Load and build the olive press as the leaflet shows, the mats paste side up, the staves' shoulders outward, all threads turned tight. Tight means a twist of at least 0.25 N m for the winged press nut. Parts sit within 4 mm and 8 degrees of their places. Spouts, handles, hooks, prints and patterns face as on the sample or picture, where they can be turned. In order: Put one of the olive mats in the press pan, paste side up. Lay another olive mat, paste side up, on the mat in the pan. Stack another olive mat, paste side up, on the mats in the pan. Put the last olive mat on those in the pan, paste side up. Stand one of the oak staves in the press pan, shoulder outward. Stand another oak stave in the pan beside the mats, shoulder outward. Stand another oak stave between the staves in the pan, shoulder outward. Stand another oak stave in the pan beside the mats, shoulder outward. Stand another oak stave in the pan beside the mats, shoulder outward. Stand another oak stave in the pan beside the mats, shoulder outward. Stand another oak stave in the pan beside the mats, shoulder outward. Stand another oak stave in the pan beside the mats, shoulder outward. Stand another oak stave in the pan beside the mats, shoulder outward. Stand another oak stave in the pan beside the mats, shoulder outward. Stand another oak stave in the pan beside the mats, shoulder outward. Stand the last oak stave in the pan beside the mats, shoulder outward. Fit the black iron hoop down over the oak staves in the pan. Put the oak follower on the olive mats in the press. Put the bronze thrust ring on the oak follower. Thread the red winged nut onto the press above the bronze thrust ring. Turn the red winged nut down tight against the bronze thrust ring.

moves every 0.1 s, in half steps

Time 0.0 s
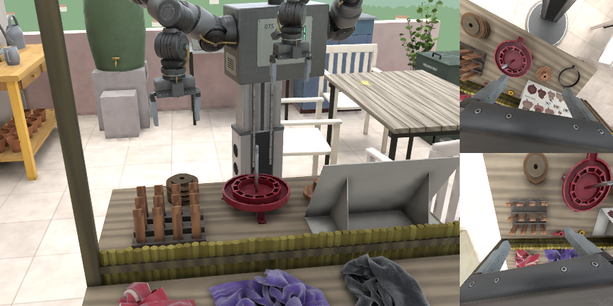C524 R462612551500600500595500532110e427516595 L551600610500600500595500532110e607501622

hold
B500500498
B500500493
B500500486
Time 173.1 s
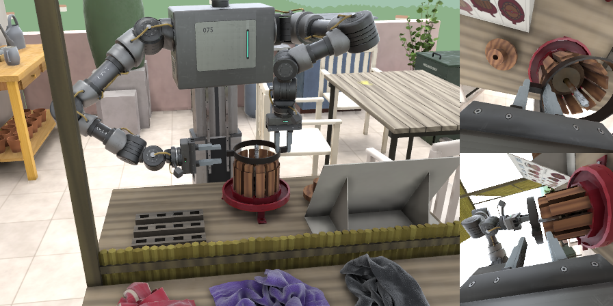C524 R494652584599500512500600500040e371615588 L545654589500600500401500489027e597556584

R540504505
R540502505
R535500505
R525500504
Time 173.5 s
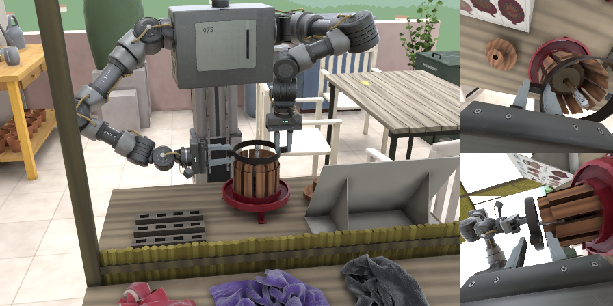C524 R501653585599499512500600501040e376620587 L545654589500600500401500489027e597556584

hold
hold
L498498501
R500500500500502500460
hold
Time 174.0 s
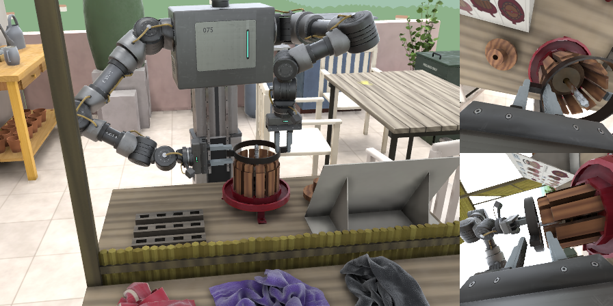C524 R502653585599500512500600501040e378620586 L545654589500600500401500489027e597556584

hold
hold
R499500503 L498498501499500503500
hold
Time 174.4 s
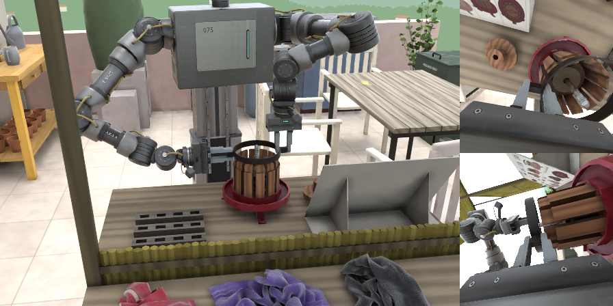C524 R502653585599499511501600501020e378620587 L545654590501600500401501489027e597556584

L500498500498500501515
L500498500
hold
hold
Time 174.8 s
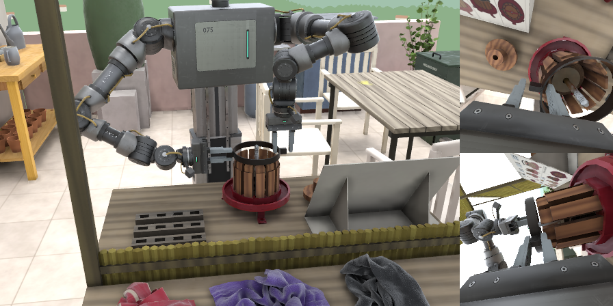C524 R502653585599501511499600501019e377620586 L544654590501600500401501489042e597556584

hold
hold
hold
R500504500500498496500 L500484500
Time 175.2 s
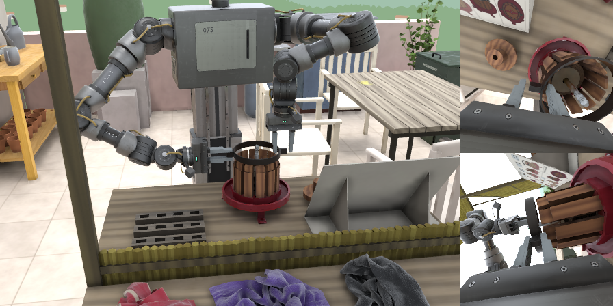C524 R502653585599501511499600501019e377620586 L545654590500600500401500489042e597556584

R499514498 L503468501
R500522500498500497500 L517456502500494500500
R500524500 L535458505500488500526
R501526502 L566482505500484500500
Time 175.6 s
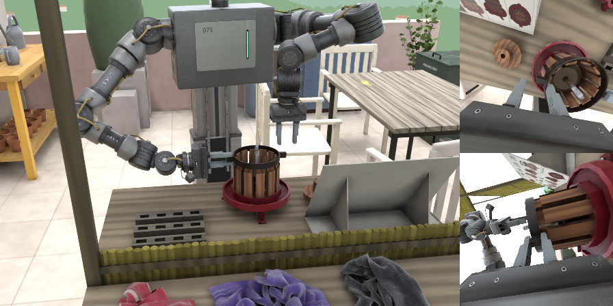C524 R502657584599500512500600500019e379622587 L548646590500600499401500485042e602549587

R501524502501500497518 L591516509502480499500
L600548509503476501500e591538556
R503504501 L593566508501474502500e581548555
L580580506500474500500e572562551
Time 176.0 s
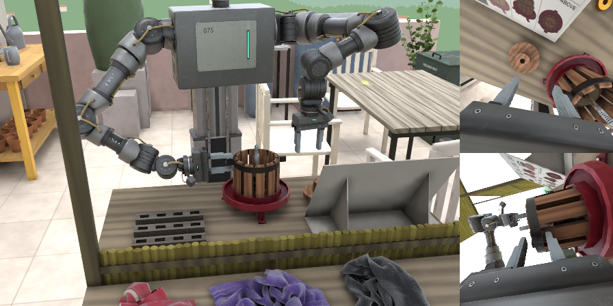C524 R502660585599499512501600500037e380624588 L568656591499600501406499467068e619555598

L570586505499474498500e557568546
L557592506499476498500e540572537
L544590504500478500500e526566529
L525574504500486500500
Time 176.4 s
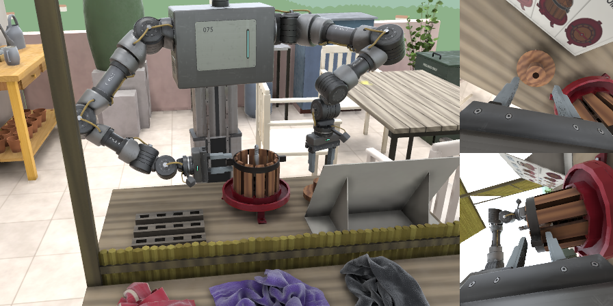C524 R502661585599498512502600500037e380624588 L579674592500600501412500452068e628569606

L510550501
L500524500
hold
hold
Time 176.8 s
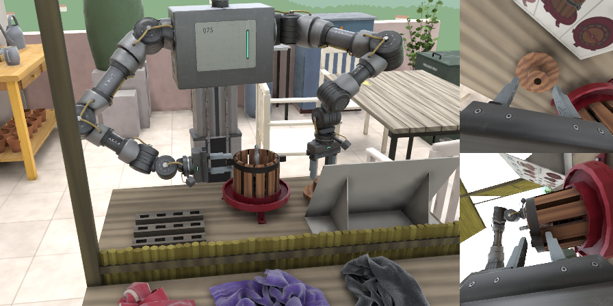C524 R502660585599498512502600500037e380624588 L579679592500600501413500451068e628574606

hold
hold
R485500497 L498510497
R465500495499498503500 L495522496498500501500
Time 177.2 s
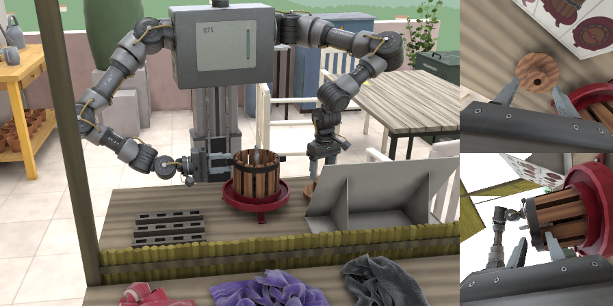C524 R501660585599498512502600500037e379624588 L579679592500600501413500452068e628575606

R445498493498492508500 L496534498
R433496493497486515509e459438482 L497540499
R432488491496478521500 L500538500
R434480490495474526500 L500530500500500500460
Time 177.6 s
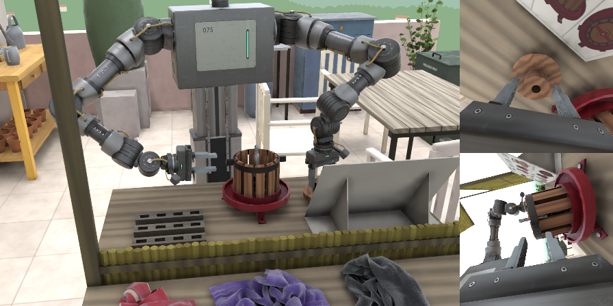C524 R487659583597510522490599497044e371613586 L579687592499600500413499452068e626580606

R438472490493472527500 L502518499500500500460
R439468487491472528500 L501506502500500500460
R441466486488470528500 L500500500499500498460
R441464486488470528500 L500498500499500498490
